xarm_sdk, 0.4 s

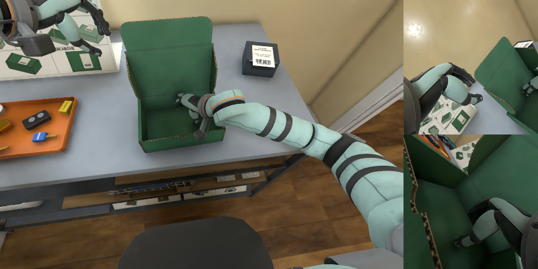R 503 -20 846, 22 15 -96, 78 57 27, 70, tips 13 -2 104, 17 80 106, 4 80 105. L 499 130 1102, 30 -23 -93, -87 33 -37, 30, tips 13 -18 105, 17 -61 106, 4 -61 106. Base. Head -8 50. Camera 159 -10 1304, 50 -9 -86, -14 -99 3
right.set_servo_cartesian([503.4, -20.0, 845.9, 164.6, 0.1, 125.9])
right.set_gripper_position(736)
right.move_thumb(12.8, -2.2, 104.4)
right.move_index(17.3, 80.1, 105.6)
right.move_middle(3.8, 80.2, 105.4)
left.set_servo_cartesian([498.6, 129.6, 1101.7, -158.4, -5.4, -113.1])
left.set_gripper_position(315)
left.move_thumb(12.8, -18.4, 104.9)
left.move_index(17.4, -60.9, 105.7)
left.move_middle(3.7, -61.0, 105.7)
base.move(0.0, 0.0, 0.0)
head.move(-8.0, 49.5)

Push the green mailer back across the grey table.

right.set_servo_cartesian([538.0, -20.2, 844.8, 166.8, 0.8, 131.2])
right.move_thumb(12.7, -1.6, 104.4)
right.move_index(17.2, 79.4, 105.6)
right.move_middle(3.5, 80.3, 105.3)
left.set_servo_cartesian([556.2, 84.9, 1125.6, -165.8, -2.6, -98.2])
left.set_gripper_position(317)
left.move_thumb(12.9, -18.4, 105.0)
left.move_index(17.4, -60.8, 105.7)
left.move_middle(3.7, -60.4, 105.5)
